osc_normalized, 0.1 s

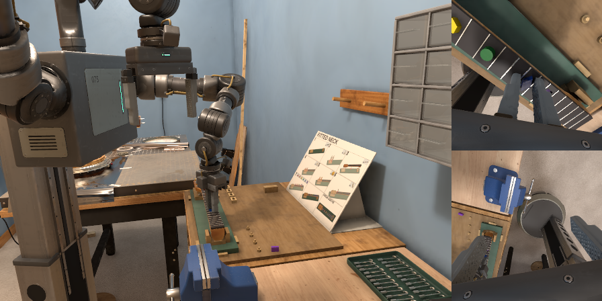R 382 -280 1343, 0 0 -100, -70 -72 0, 110. L 386 125 980, 0 0 -100, 71 -70 0, 17. Base. Camera 577 -877 1417, -13 96 -23, 99 13 -4

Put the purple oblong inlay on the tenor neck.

[0.000, 0.000, 0.000, 0.000, 0.000, 0.000, -1.00, 0.001, -0.001, 0.066, 0.006, -0.012, -0.014, 0.56, 0.000, 0.000, 0.000]
